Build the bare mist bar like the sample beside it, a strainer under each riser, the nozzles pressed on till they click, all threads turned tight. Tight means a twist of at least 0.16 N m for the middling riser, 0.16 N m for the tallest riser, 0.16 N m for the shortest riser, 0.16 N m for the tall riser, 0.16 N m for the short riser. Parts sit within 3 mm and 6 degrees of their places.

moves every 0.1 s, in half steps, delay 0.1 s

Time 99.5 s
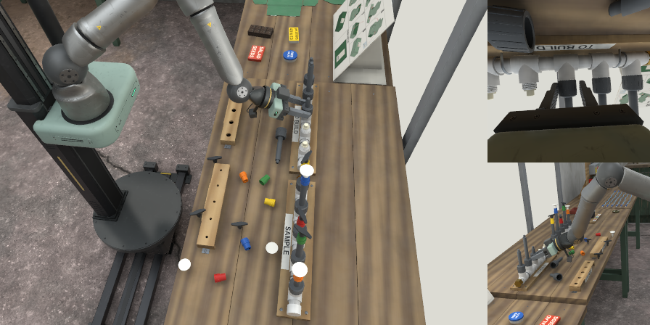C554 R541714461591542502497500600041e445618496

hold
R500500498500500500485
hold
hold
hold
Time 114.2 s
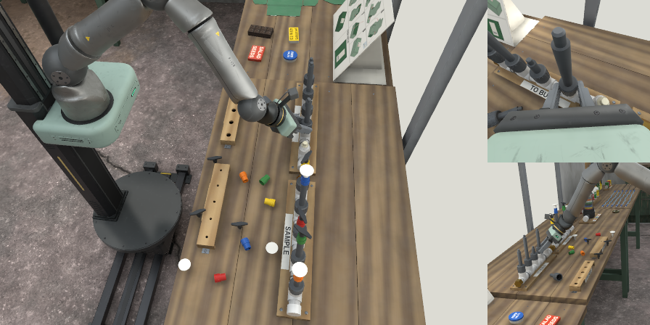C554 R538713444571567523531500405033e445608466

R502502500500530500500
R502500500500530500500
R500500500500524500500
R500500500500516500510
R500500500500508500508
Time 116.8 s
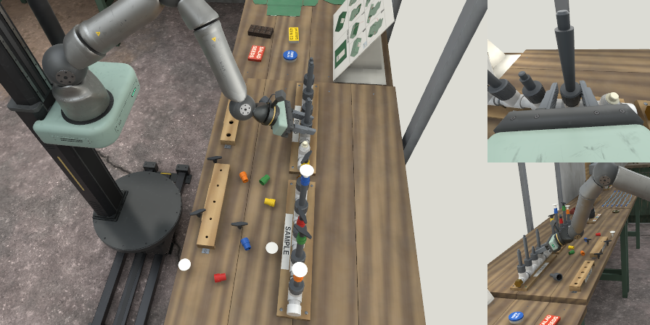C554 R540714445591542502503500400042e448617483

R492500481e503500486
R522500482e507508485
R545500494e511516489
R554500497e513520491
R550500500e511520493
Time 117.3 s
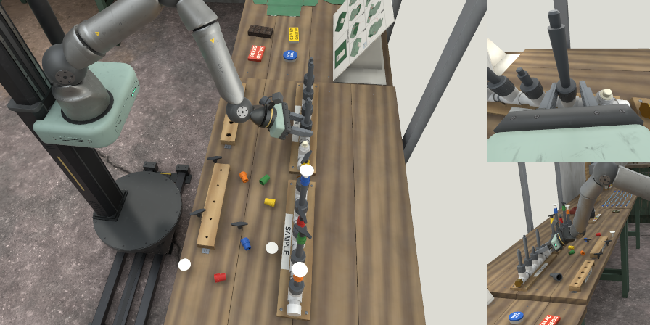C554 R543714443591542503504500400041e450618481

R531500511e504512504
R508498521e497500516
R478498518e493490515
R455500506e489484511
R445500505e487482511
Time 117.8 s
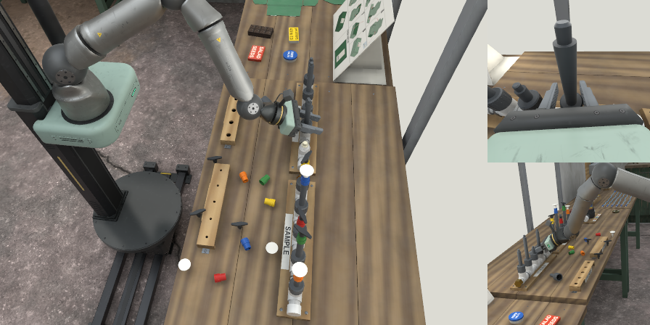C554 R546714445591542502503500400042e450619483

R449500504e489484507
R469500491e496492498
R494500479
R522500482
R543500496
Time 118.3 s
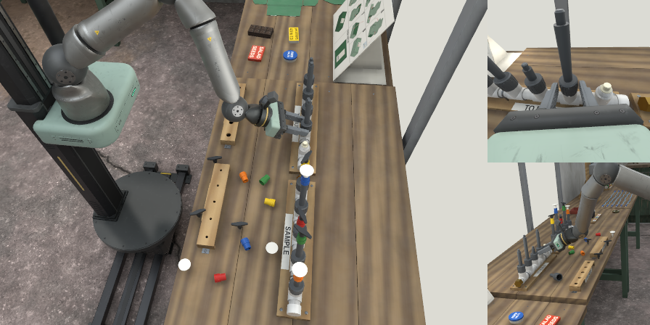C554 R539714443591542503503500400042e449617482

R553500497
R550500498
R531500511
R508500521
R478498520e492494521
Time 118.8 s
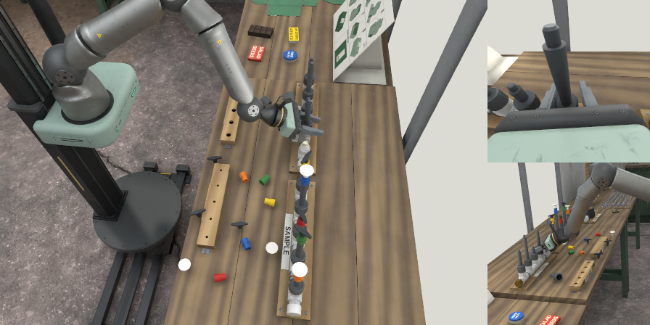C554 R549714443591542503503500400041e451620480

R457498506e490486517
R447498505e489482511
R449500504e489484507
R467502491e496492498
R492500481e503500486
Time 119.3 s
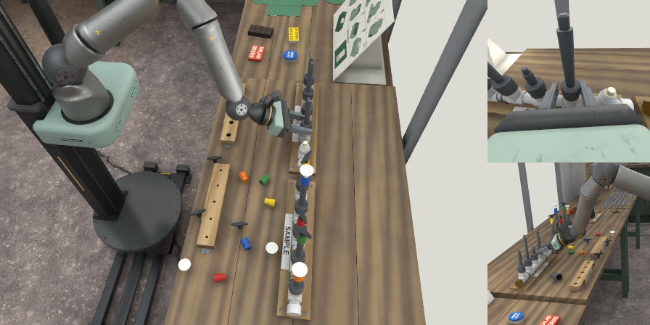C554 R538714445591542502503500400041e448617483

R522500482e507508485
R543500494e511516491
R554500497e513520491
R552500499e511520493
R531500511e504512502
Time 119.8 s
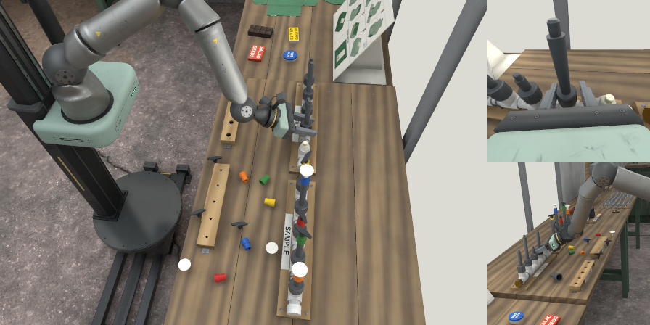C554 R547714443591542503504500400042e451621481

R506498521e497500514
R478498518e492490517
R457500506e491486511
R447500505e487482511
R449500504e489484507
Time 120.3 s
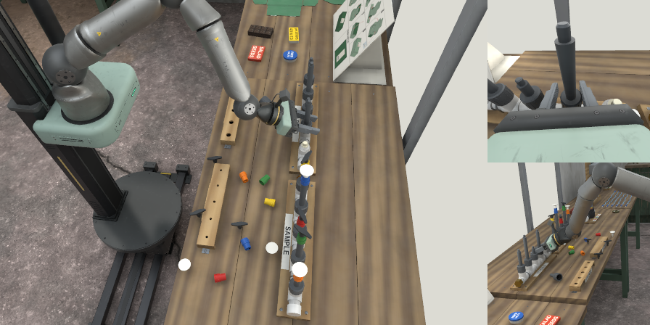C554 R543714445591542502503500400042e449618483

R469500491e496492498
R490500481
R520500482
R543500494
R554500497
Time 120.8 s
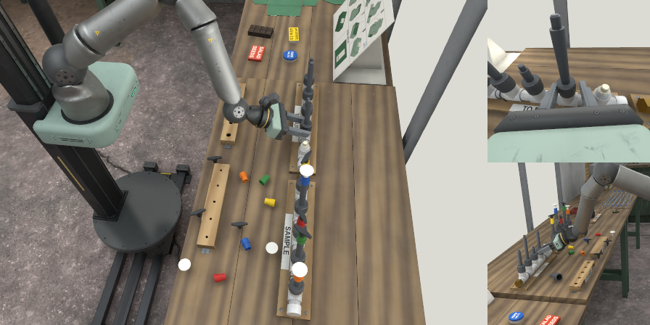C554 R541714443591542503504500400041e450618481

R552500499
R533500511
R512500521
R480500520e492494523
R455500506e491488515
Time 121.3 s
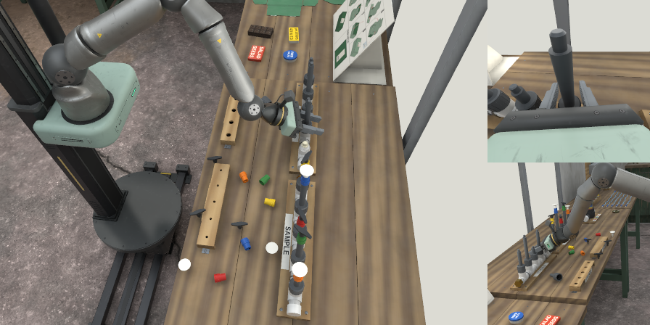C554 R549714445591542502503500400042e450620482

R443500505e487482513
R447500503e489484511
R468500499e496492504
R489500493e500498496
R499500494
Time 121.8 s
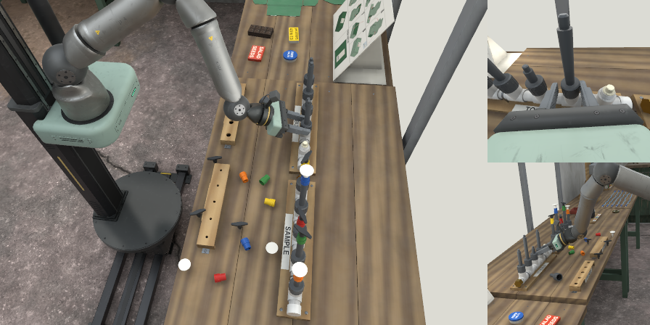C554 R539714444591542503503500400041e449617484

hold
R500500498500500500485
hold
hold
hold
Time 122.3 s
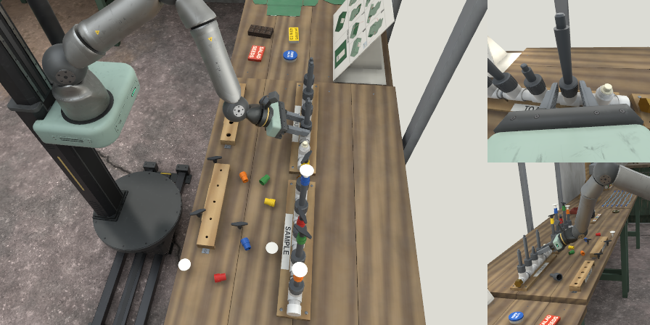C554 R539714444591542503503500400041e449617483

hold
hold
hold
R502500500500508500500
R502500500500516500500
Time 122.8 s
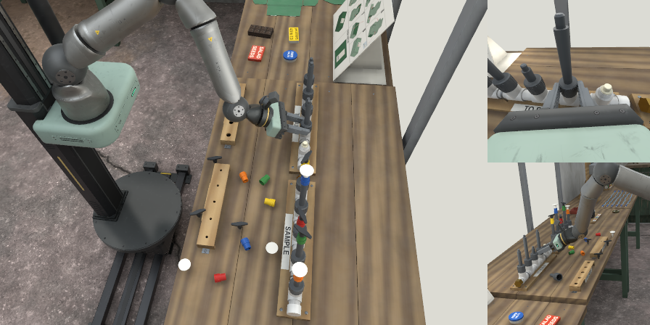C554 R539714444591542502502500400033e448617484

R500500500500526500490
R500500498500534500500
R498500498500538500500
R498500498500540500500
R496500498500542500500
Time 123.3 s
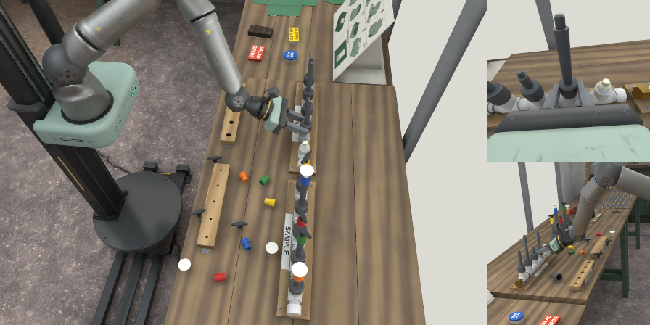C554 R539714443588542479477500403033e446619496

R496500500500542500500
R498500500500536500500
R496500502500526500500
hold
hold
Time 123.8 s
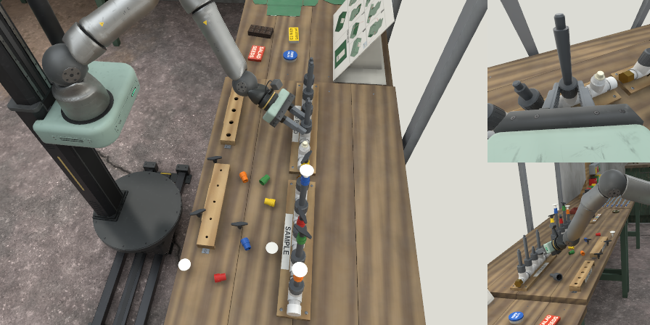C554 R539714443579542456451500413033e442626510

hold
R498500502500504498511
hold
hold
hold
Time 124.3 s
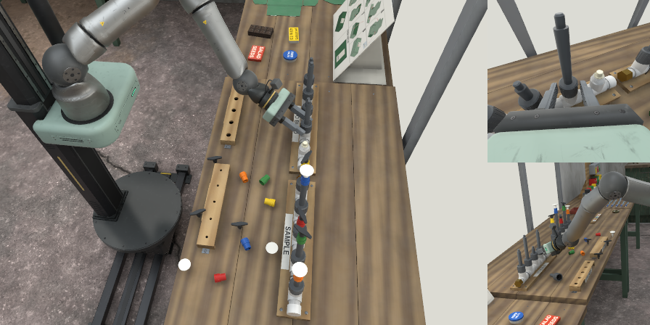C554 R539714443579542455451500413044e442626511

R496496502
R490490505
R481484510502500502500
R473478514
R470478517509498507500
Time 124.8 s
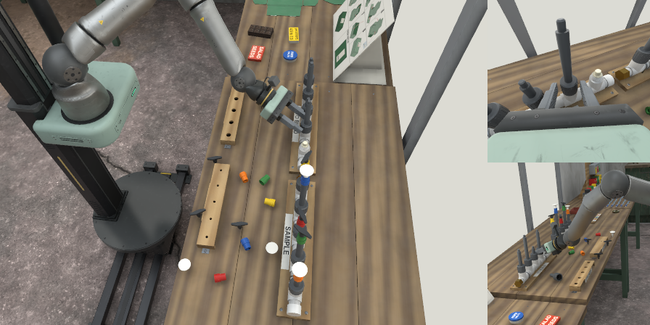C554 R535711445578543455450500413044e438622513

R474488522521496514500
R478494522528496519500
R477496528530496523500
R477498530530496523503
R479500530530496523500
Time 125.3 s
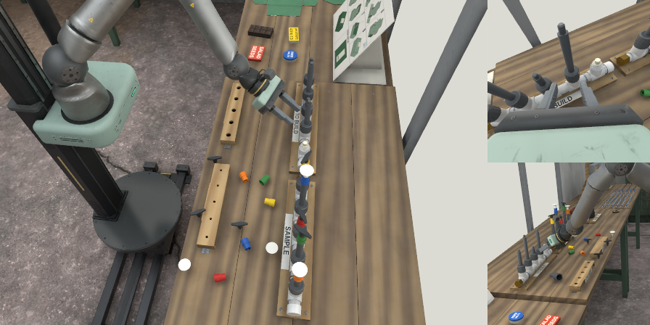C554 R528708452572562469452512413045e434601495

R479504532530496523500
R479504532530496525500
R481504532530496525500
R481506532530498525500
R481508534528498525500
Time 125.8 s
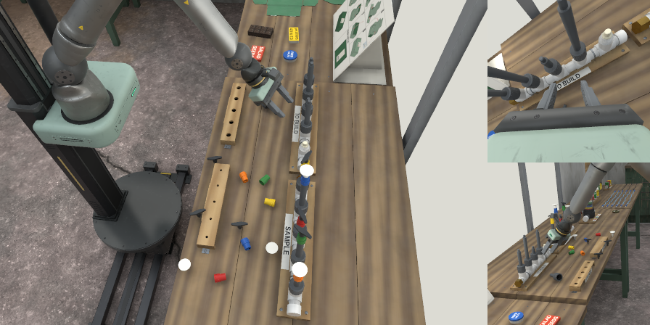C554 R523709461557582491450526417047e431592471

R479508534528498527500
R481508534528498527500
R481510534528498529500
R481510534528498529500
R481510534526500528500
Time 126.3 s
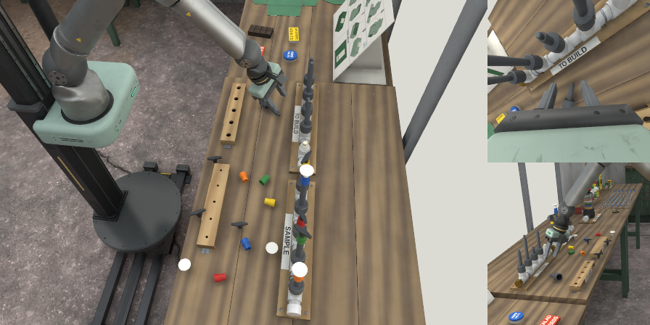C554 R517711470535593515444533424047e433594454

R481512532524500528500
R481514534524500528500
R481514530523500530500
R481516530523500530500
R483518529523500530500
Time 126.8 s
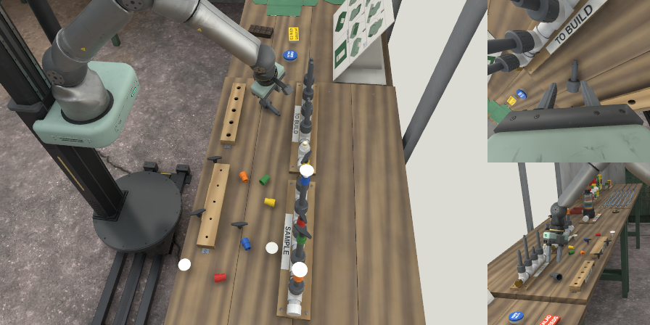C554 R512715479509593536435533432047e440602448

R484520527521498532500
R484522523519498532500
R486524521519498532500
R491522513518500528500e530560481
R493518507512500521500
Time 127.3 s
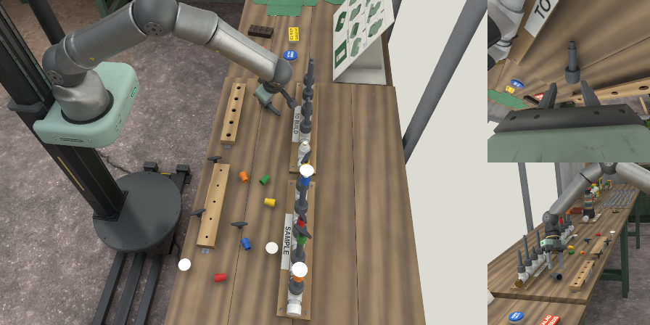C554 R508720485485584552427526436047e447614444

R496510504507498515500
hold
R500502500502500500500
hold
hold
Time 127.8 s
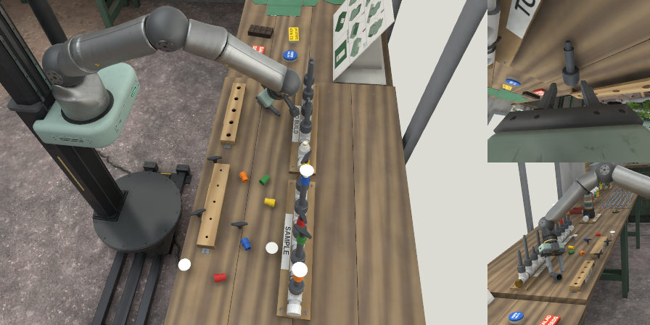C554 R507722486475578558425522438047e450622442

R500518500
R500534500
R500534500
R500520500
R500510500
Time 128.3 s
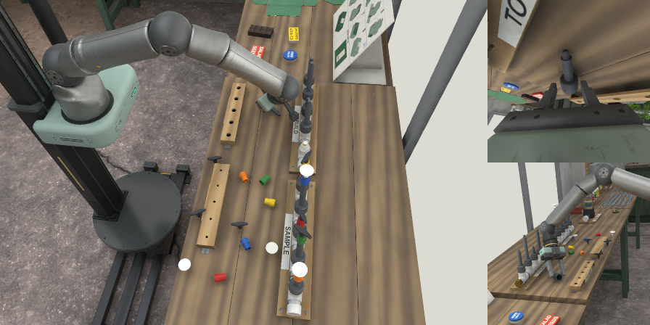C554 R507728487475578558425522438047e452626442

R502506500
R500502500
hold
hold
R500500500500500500460
R500500500500500500460
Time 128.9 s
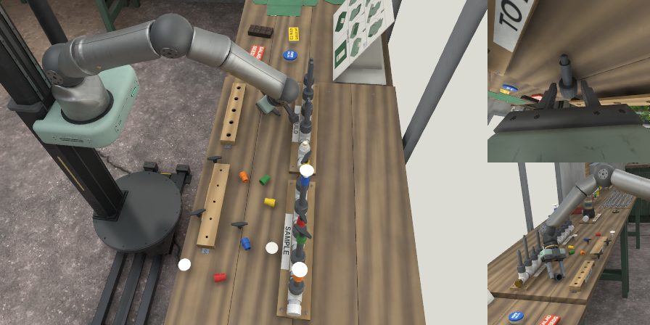C554 R507729486475578558425522438047e452626442

R500500500500500500460
R500500500500500500490
R500498500500500500490
R500486500500500500490
R494470499
